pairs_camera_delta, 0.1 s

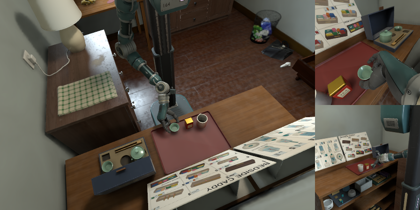R 87 118 967, 61 74 27, -64 67 -38, 43, tips 15 7 124, 15 86 126, 7 43 74, -10 41 66, -21 39 60. Base. Camera 902, -11 -57 -81

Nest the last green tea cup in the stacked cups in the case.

position x=+2 y=+4 z=+4 rotation rx=+0.0 ry=+0.0 rz=+0.1 grip=+1 thumb thumb_x=+0 thumb_y=+0 thumb_z=+0 index index_x=+0 index_y=+1 index_z=+0 ring ring_x=+0 ring_y=+0 ring_z=-1 little little_x=+0 little_y=+0 little_z=+0 | base forward=+0 left=+0 turn_left=+0.0
